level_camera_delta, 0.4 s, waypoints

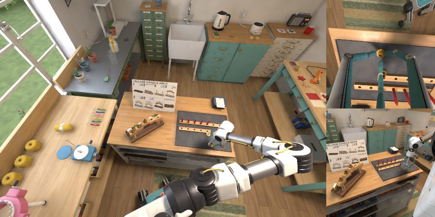R 413 1111 397, 0 100 0, -84 0 54, 30, tips 0 -21 200, 19 10 200, -18 11 200. Base. Camera 1174, 0 83 56, 100 0 0

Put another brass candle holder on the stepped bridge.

R500523501500500500501t500500500i500500500m500500500 B500500500
